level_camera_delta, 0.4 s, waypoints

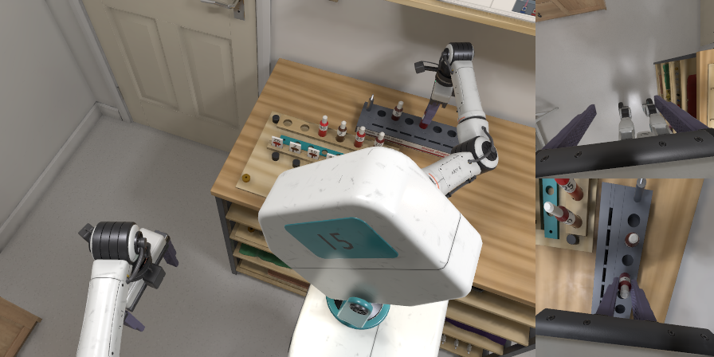R 504 1089 877, 0 100 0, 36 0 93, 26. L -226 866 251, 0 100 0, 38 0 93, 128. Base. Camera 1172, 0 86 51, 100 0 0

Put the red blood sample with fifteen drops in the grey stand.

R500513500500500500518 L500500500 B500500500
